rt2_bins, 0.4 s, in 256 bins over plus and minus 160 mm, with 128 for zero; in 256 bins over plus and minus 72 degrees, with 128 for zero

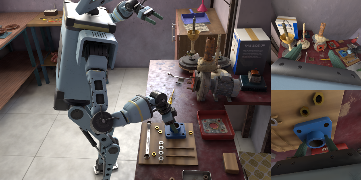R 380 -437 806, 40 -12 -91, 29 96 0, 56. L 491 166 1180, 64 -67 -39, -72 -69 0, 90. Base. Camera -49 -1456 1773, 18 82 -55, 97 -25 -6

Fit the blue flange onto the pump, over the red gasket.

0 128 128 143 128 128 128 149 128 128 128 128 128 128 46 128 128 128
